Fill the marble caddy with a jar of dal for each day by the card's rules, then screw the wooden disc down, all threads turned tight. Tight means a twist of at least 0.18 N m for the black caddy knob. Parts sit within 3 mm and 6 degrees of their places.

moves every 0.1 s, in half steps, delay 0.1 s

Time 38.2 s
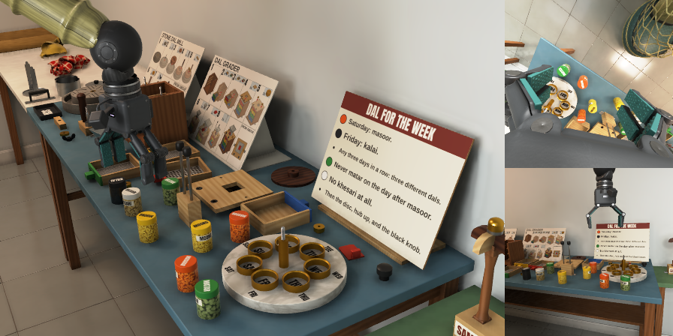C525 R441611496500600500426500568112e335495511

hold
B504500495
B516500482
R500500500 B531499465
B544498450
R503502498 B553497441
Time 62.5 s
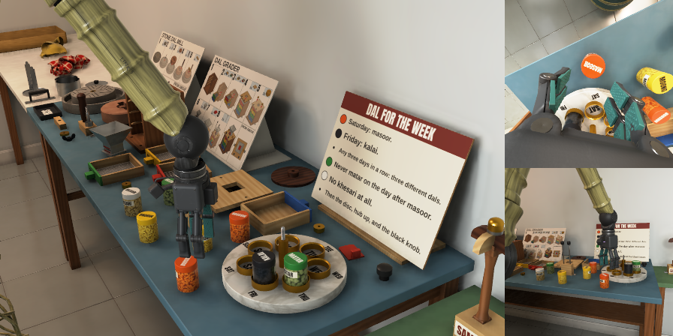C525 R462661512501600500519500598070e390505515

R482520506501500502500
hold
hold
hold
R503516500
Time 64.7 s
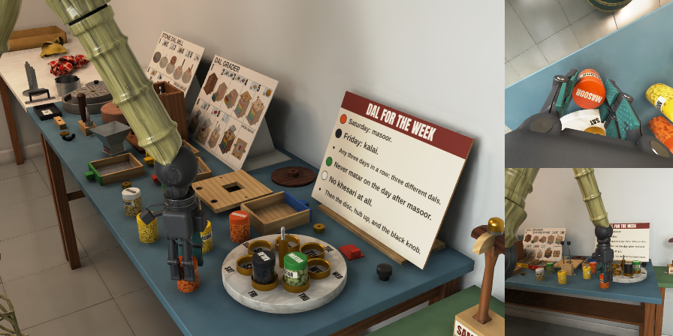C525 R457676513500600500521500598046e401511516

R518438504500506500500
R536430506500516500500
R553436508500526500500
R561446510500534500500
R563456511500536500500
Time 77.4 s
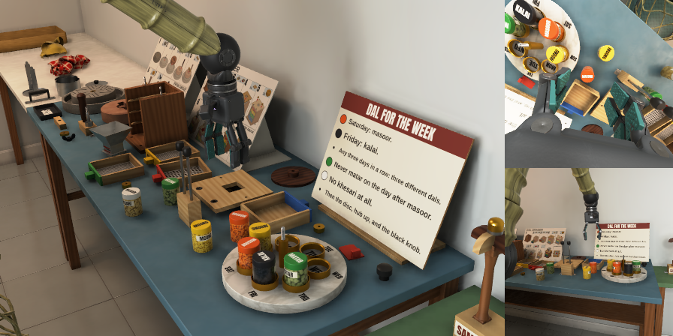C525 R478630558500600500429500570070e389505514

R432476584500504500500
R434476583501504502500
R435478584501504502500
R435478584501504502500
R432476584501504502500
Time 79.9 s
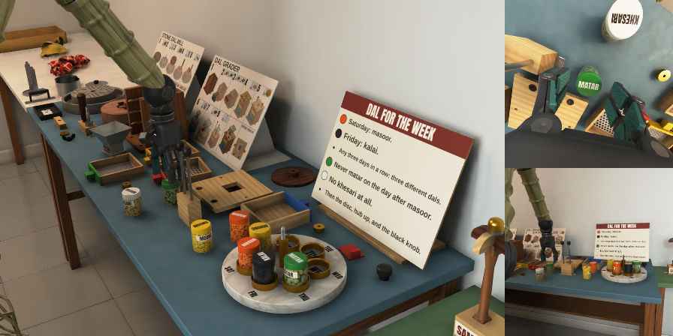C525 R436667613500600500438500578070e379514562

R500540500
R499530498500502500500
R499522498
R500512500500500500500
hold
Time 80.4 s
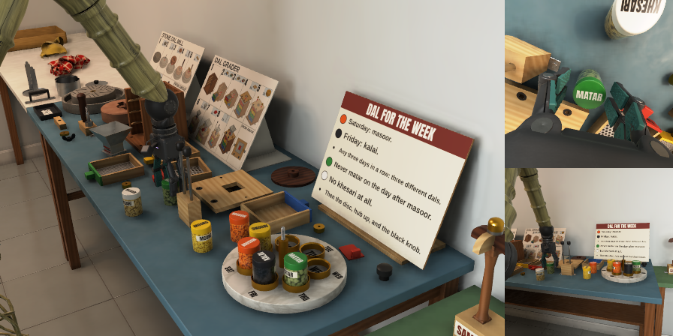C525 R436676613500600500439500579070e384519566

hold
hold
R500500500500500500471
hold
hold
hold
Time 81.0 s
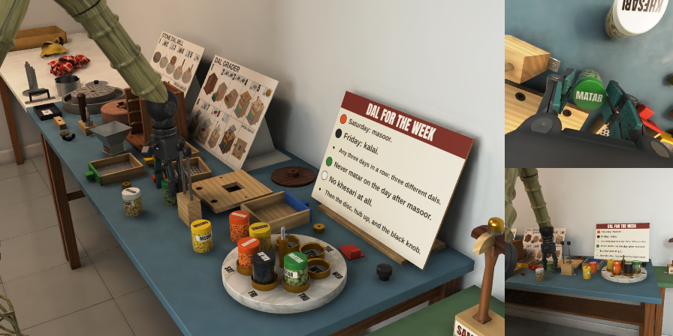C525 R436676613500600500438500579046e384519566

hold
hold
R498486501
R498464501
R500436500
R503410498
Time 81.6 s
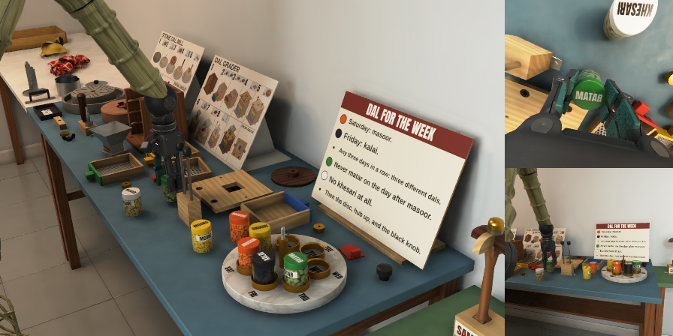C525 R436671613500600500438500579046e383518565

R509398499
R516394498
R529398499
R546404496
R567426493
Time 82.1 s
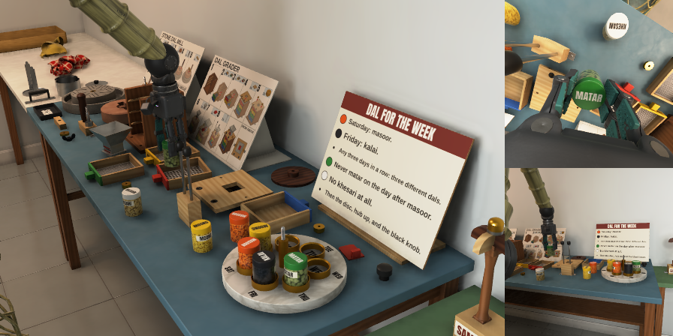C525 R441644613500600500438500579046e373508553

R587454491
R600482484
R603502475
R595510461
R589512445
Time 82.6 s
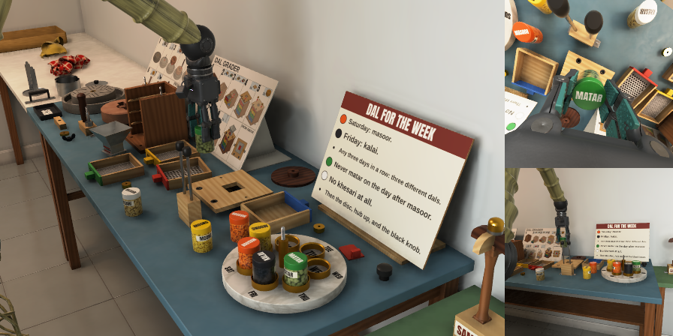C525 R465636608499600500438500579046e384510547

R581512434
R574512424
R567512419
R561510414
R556512410
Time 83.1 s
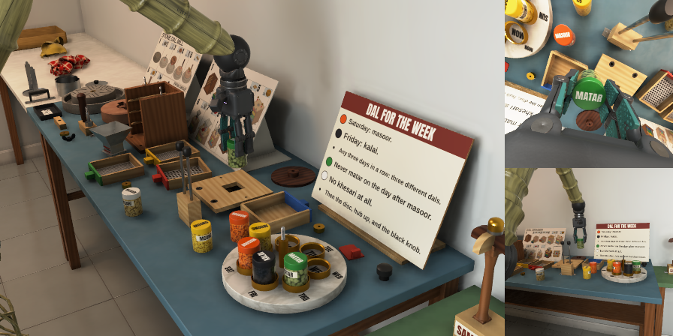C525 R486639588500600500438500579046e399514537

R552512408
R551510406
R548510406500500500500
R548510406
R549512405
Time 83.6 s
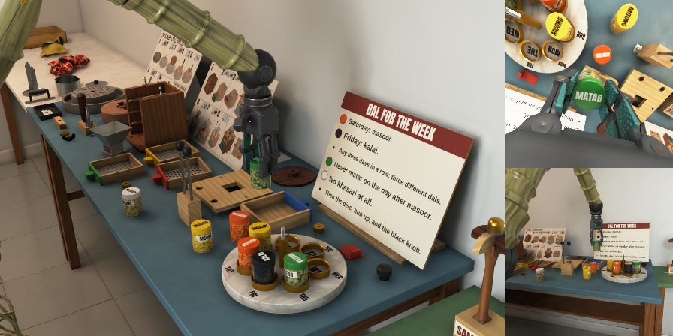C525 R498642565500600500438500579046e408517522

R549516408
R544522414
R535526430
R524526455
R512520479
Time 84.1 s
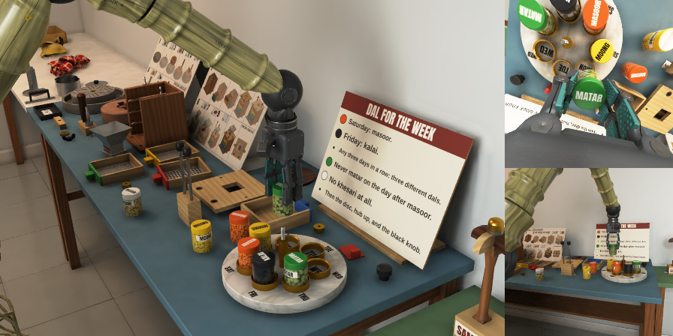C525 R511649540500600501439499579046e416522508

R502508496
hold
hold
hold
R500520500
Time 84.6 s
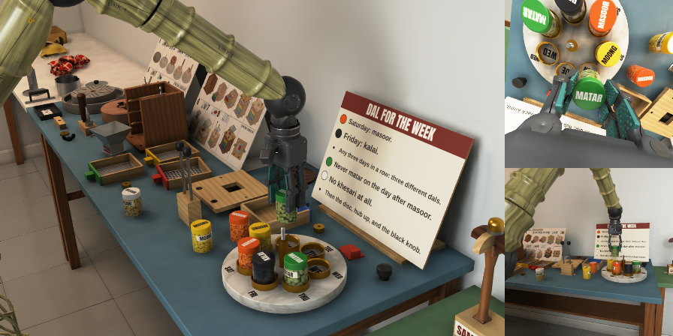C525 R512651539500600500439500579046e418523507

R498542501
R500560503
R501562502
R500550500
R499534498
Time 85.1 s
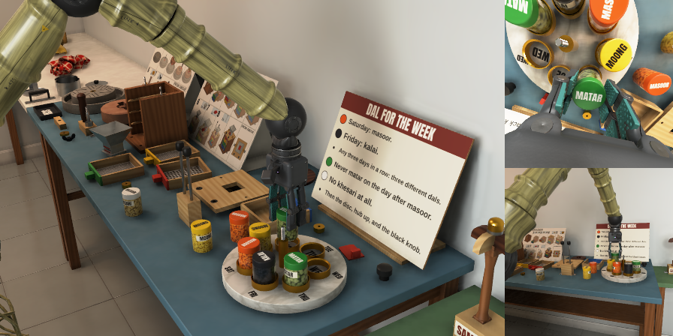C525 R512664539500600500439500579046e423528509

R497526500
R498522501
R500512500
R500502500
hold
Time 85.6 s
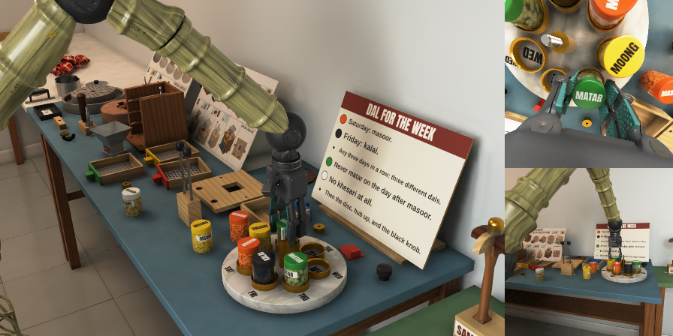C525 R512670539500600500439500579046e426531510

hold
R498500501500500500524
hold
hold
hold
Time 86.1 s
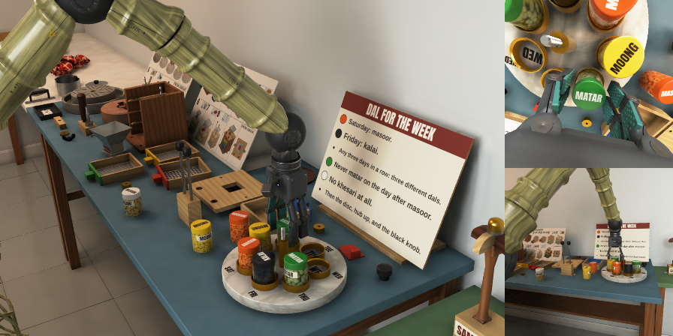C525 R512670539500600500439500579069e426531510

hold
R500498500
R500486500
R500468500
R487450509
R469442525500504500500
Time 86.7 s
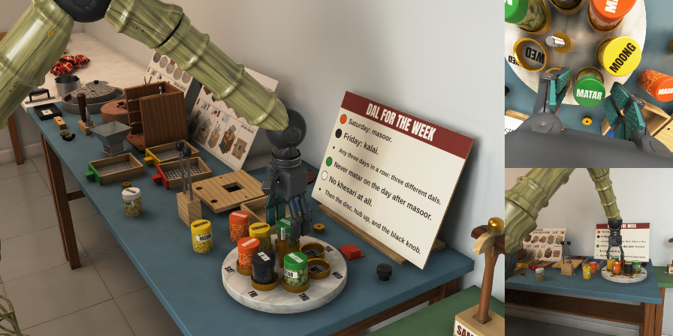C525 R512667539500600500439500579070e425530510

R448450540500508500500
R434468553500512500500
R428484557498514501500
R426494558498514501500
R428506557500514500500
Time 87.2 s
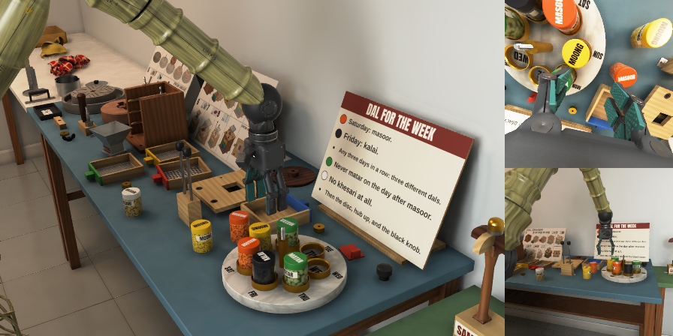C525 R499656550500600500445500584070e413520517

R433526551500512500500
R453538537500508500500
R475542520501504502500
R490532507
hold
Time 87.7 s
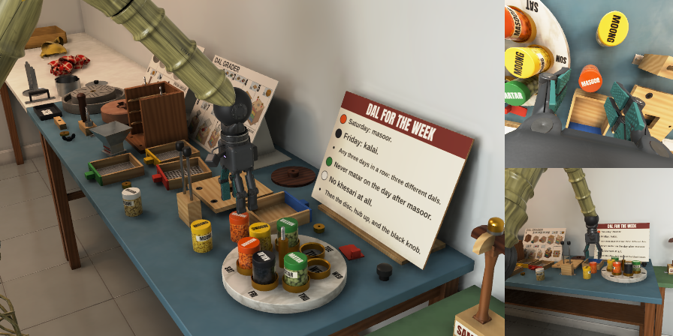C525 R485663561501600500453501588070e407518528

hold
hold
hold
R503516500
R501532502
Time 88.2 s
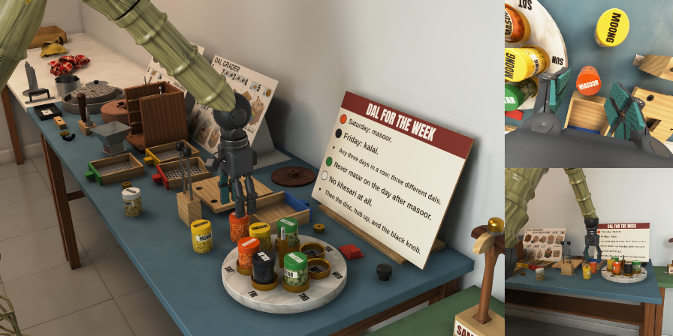C525 R484665561500600500453500588070e408518528

R501542502
R500540500
R500530500
R498522501
R498512501
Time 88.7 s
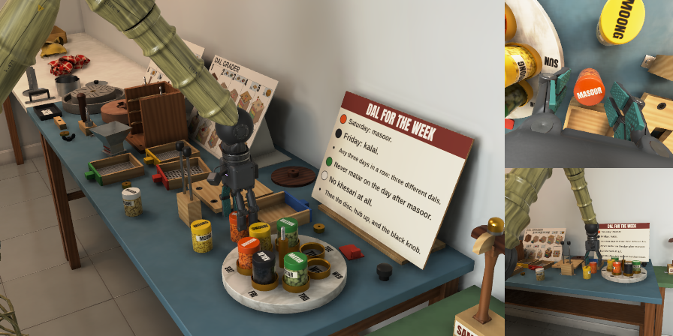C525 R484674561500600500453500588070e414523531

hold
hold
R500498500500500500471
hold
hold
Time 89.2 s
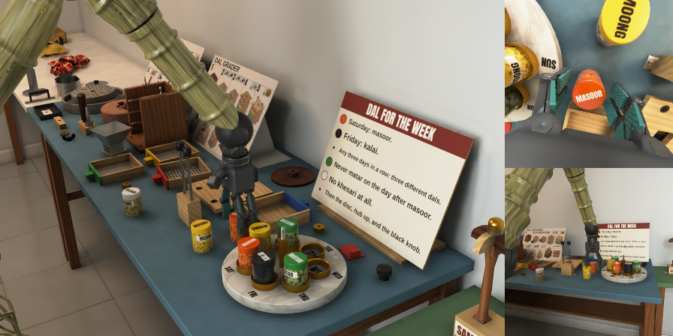C525 R484676561500600500453500588064e414524531

hold
R500496500
R500474500
R500446500
R502416496500504500500
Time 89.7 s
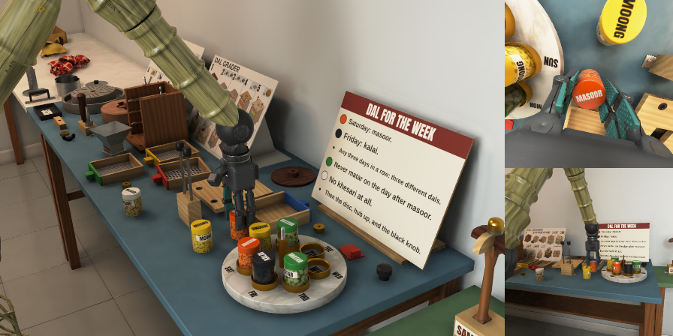C525 R485673561500600500453500588046e413523530

R510400490500508500500
R524402482500520500500
R539414472500532500500
R552438460498536501500
R565456450498536501500
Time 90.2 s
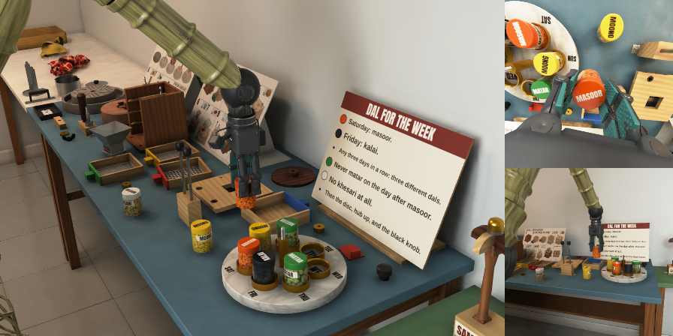C525 R491649556500600501470499595046e403514526

R574478446500536500500
R576494442499538498500
R577504439499538498500
R578506441499536498500
R578510441499534498500
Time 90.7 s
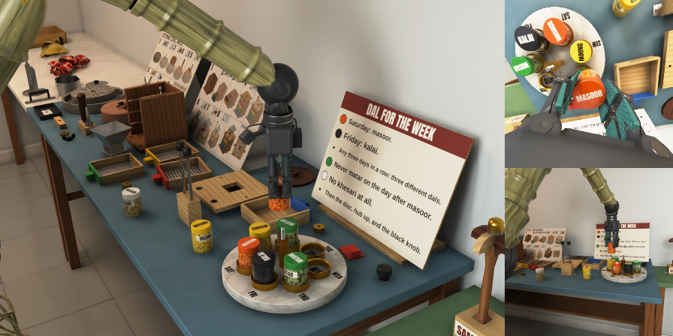C525 R511645541499600500504500600046e410519525

R573516444499530498500
R555524457499518498500
R536526474
R515518489
R503504498
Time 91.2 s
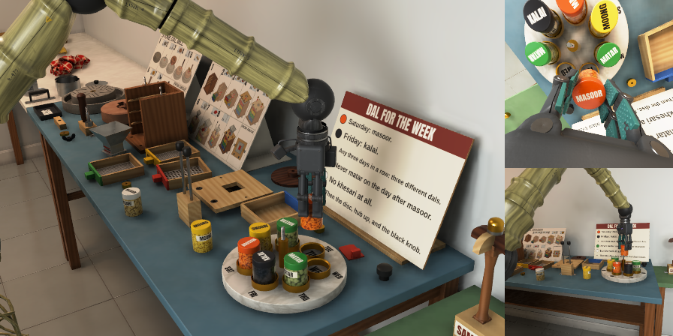C525 R526651529500600500521500598046e422529523

hold
hold
R500520503
R498544504
R498560504
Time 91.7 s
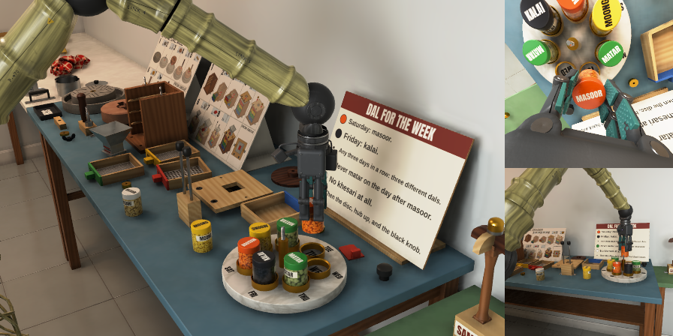C525 R526652529500600499521501598046e423530523

R500560503
R498550501
R500536500502500499500
R500526500
R500522500
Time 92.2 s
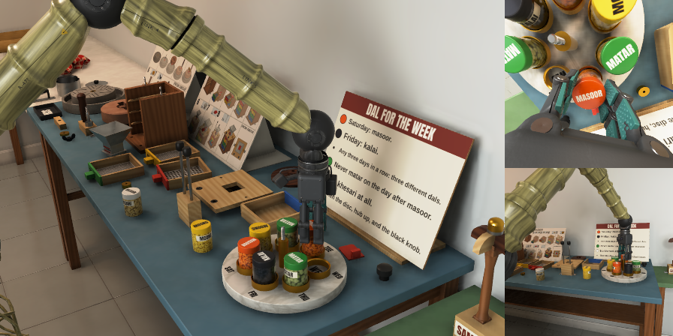C525 R526667529500600500521500598046e429536524

R500514500
hold
hold
R498498501
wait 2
R500498500
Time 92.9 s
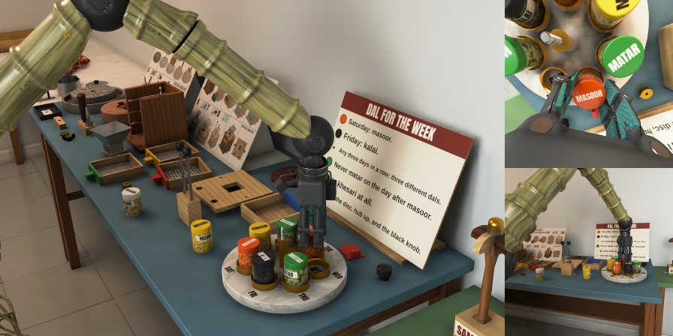C525 R526670529500600500521500598046e430537523

R500500500500500500524
hold
hold
R498500501
R498492501
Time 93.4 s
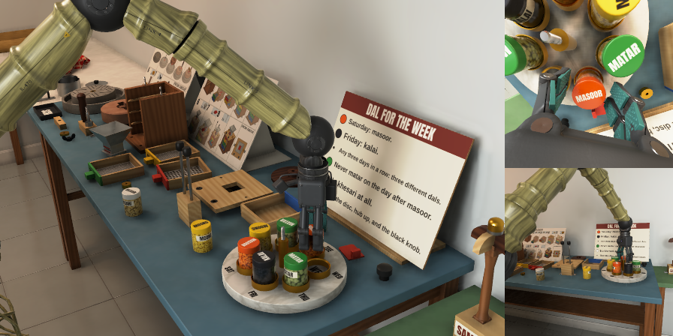C525 R526670529500600500521500598070e430538523

R498470501
R494444502500498500500
R485420506500496500500
R467416512500490500500
R444430521500480500500
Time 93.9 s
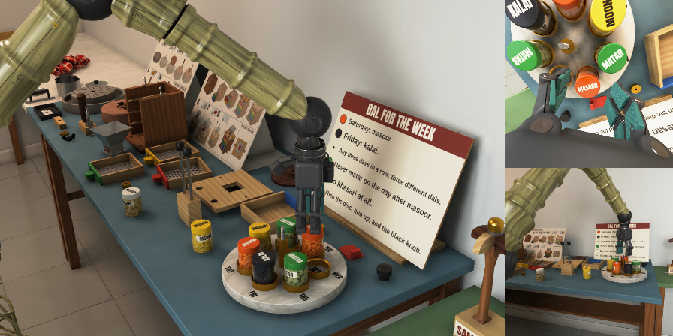C525 R524657530500600500519500598070e425532523

R423456526500472500500
R411484530498468501500
R405506532498468501500
R406518534501468502500
R404520535501468502500
